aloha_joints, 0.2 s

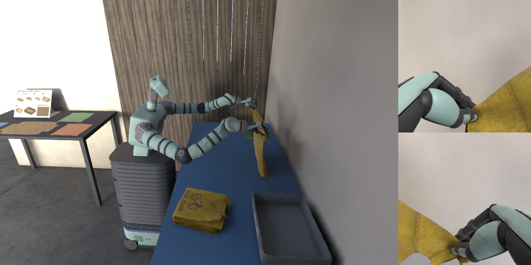R joints 77 49 -20 73 45 -55 39, 787 -296 326, 71 0 -71, 70 5 71, 1, tips 13 30 105, 18 43 106, 4 43 106. L joints 88 38 -36 74 32 -66 64, 786 134 326, 71 1 -70, -70 5 -71, 0, tips 13 -31 105, 18 -43 106, 4 -42 106. Torso joints 166. Base. Camera 550 -1417 848, -10 90 -42, 100 10 -2
[1.537, 0.662, -0.629, 1.290, 0.561, -1.148, 1.113, 0.00, 0.013, -0.031, 0.105, 0.018, -0.043, 0.106, 0.004, -0.042, 0.106, 1.345, 0.864, -0.342, 1.279, 0.780, -0.958, 0.675, 0.01, 0.013, 0.030, 0.105, 0.018, 0.043, 0.106, 0.004, 0.043, 0.106, 0.166, 0.000, 0.000, 0.000]

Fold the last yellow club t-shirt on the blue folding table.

[1.470, 0.701, -0.629, 1.438, 0.617, -1.267, 1.182, 0.00, 0.019, -0.070, 0.082, 0.015, -0.018, 0.091, 0.004, -0.028, 0.097, 1.258, 0.902, -0.320, 1.422, 0.824, -1.069, 0.751, 0.00, 0.018, 0.068, 0.083, 0.014, 0.018, 0.091, 0.004, 0.029, 0.097, 0.166, 0.000, 0.000, 0.000]
